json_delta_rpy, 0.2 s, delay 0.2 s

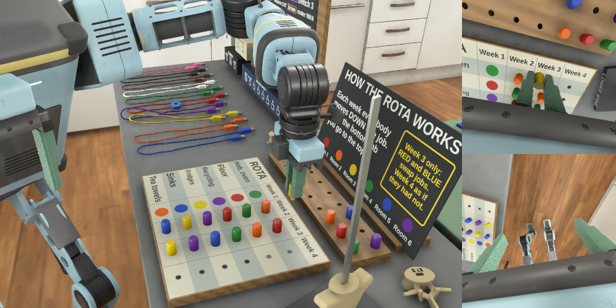R 492 -109 1043, 0 0 -100, 0 -100 0, 110. L 540 366 838, -1 0 -100, 87 -49 -1, 16. Base. Camera 917 -196 1307, -60 62 -51, 72 69 -1

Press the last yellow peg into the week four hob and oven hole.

{"left": {"position": {"x": 15.4, "y": -23.9, "z": -5.8}, "grip": 0.00}}
